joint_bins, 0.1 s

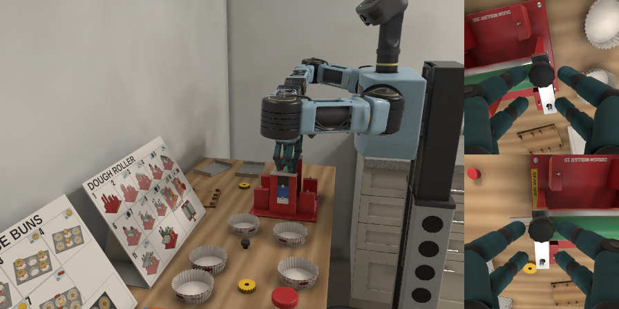R joints 98 38 -96 129 95 -86 -1, 329 -81 181, 0 0 -100, -2 100 0, 31, tips 18 -24 131, 19 23 131, -19 22 131, -19 -23 131. L joints 94 40 -92 130 93 -89 -11, 327 87 181, 0 0 -100, 19 98 0, 30, tips 19 23 131, 19 -23 131, -19 -22 131, -19 23 131. Torso joints 706. Base. Camera 159 1257 612, 27 -91 -32, -96 -28 -2

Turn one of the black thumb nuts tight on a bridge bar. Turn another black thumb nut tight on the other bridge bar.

127 126 129 128 128 128 86 70 128 128 128 128 128 128 128 128 128 128 128 128 129 131 127 130 128 128 171 69 128 128 128 128 128 128 128 128 128 128 128 128 128 128 128 128
